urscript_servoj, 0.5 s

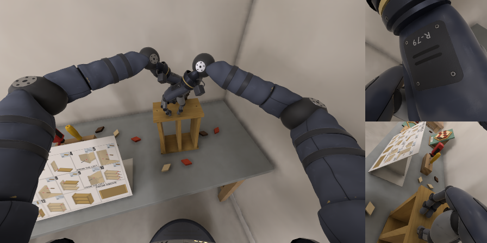R joints 82 21 -74 84 99 -69 -30, 529 37 296, 2 0 -100, 1 100 0, 21, tips 13 28 124, 23 64 125, 6 64 125, -10 40 66, -21 39 59. L joints 95 23 -94 70 111 -55 -28, 621 13 297, 2 0 -100, -34 94 -1, 20, tips 14 -29 124, 24 -64 125, 7 -65 125, -10 -40 66, -22 -39 60. Torso joints 781. Base. Head 0 47. Camera 119 0 673, 69 0 -73, 0 -100 0
servoj([1.4389, 0.3610, -1.2953, 1.4579, 1.7217, -1.2079, -0.5239]) # right
rq_move(198) # right
set_thumb([0.013, 0.028, 0.124]) # right
set_index([0.023, 0.064, 0.125]) # right
set_middle([0.006, 0.064, 0.125]) # right
set_ring([-0.010, 0.040, 0.066]) # right
set_little([-0.021, 0.039, 0.059]) # right
servoj([1.6532, 0.3947, -1.6325, 1.2304, 1.9297, -0.9673, -0.4840]) # left
rq_move(201) # left
set_thumb([0.014, -0.029, 0.124]) # left
set_index([0.024, -0.064, 0.125]) # left
set_middle([0.007, -0.065, 0.125]) # left
set_ring([-0.010, -0.040, 0.066]) # left
set_little([-0.022, -0.039, 0.060]) # left
set_torso([0.781])
set_base([0.000, 0.000, 0.0000])
set_head([-0.0003, 0.8211])

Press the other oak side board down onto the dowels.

servoj([1.4187, 0.3499, -1.3023, 1.4286, 1.7237, -1.2070, -0.5493]) # right
rq_move(255) # right
set_thumb([0.017, 0.042, 0.119]) # right
set_index([0.023, 0.059, 0.123]) # right
set_middle([0.006, 0.058, 0.123]) # right
set_ring([-0.010, 0.040, 0.063]) # right
set_little([-0.021, 0.040, 0.057]) # right
servoj([1.6270, 0.3876, -1.6310, 1.2040, 1.9367, -0.9721, -0.5135]) # left
rq_move(197) # left
set_thumb([0.018, -0.028, 0.125]) # left
set_index([0.025, -0.066, 0.125]) # left
set_ring([-0.010, -0.040, 0.065]) # left
set_little([-0.021, -0.039, 0.060]) # left
set_torso([0.779])
set_base([0.000, 0.000, -0.0002])
